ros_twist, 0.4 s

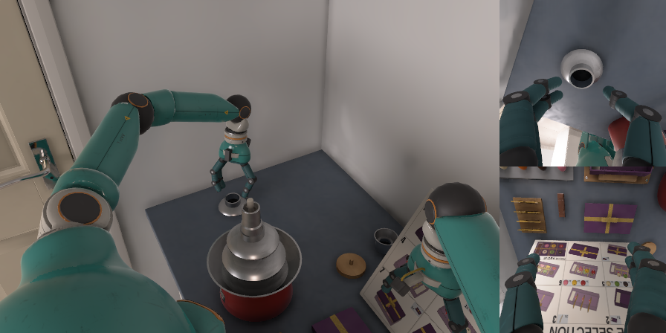R 493 -120 246, 0 0 -100, 0 100 0, 126, tips 0 -75 146, 12 74 147, -12 74 147. L 467 516 66, -21 -13 -97, 52 -85 0, 61, tips 0 39 145, 12 -39 146, -12 -38 147. Base. Camera 48 -389 924, 37 70 -62, 86 -50 -5

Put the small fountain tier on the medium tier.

right_twist: {linear: {x: 0.000, y: 0.000, z: 0.000}, angular: {x: 0.00, y: 0.00, z: 0.00}}
right_gripper: {position: 0.126}
right_thumb: {thumb_x: 0.000, thumb_y: 0.000, thumb_z: 0.000}
right_index: {index_x: 0.000, index_y: 0.000, index_z: 0.000}
right_middle: {middle_x: 0.000, middle_y: 0.000, middle_z: 0.000}
left_twist: {linear: {x: -0.003, y: 0.002, z: -0.070}, angular: {x: 0.00, y: 0.00, z: 0.00}}
left_gripper: {position: 0.061}
left_thumb: {thumb_x: 0.000, thumb_y: 0.000, thumb_z: 0.000}
left_index: {index_x: 0.000, index_y: 0.000, index_z: 0.000}
left_middle: {middle_x: 0.000, middle_y: 0.000, middle_z: 0.000}
cmd_vel: {linear: {x: 0.000, y: 0.000}, angular: {z: 0.000}}
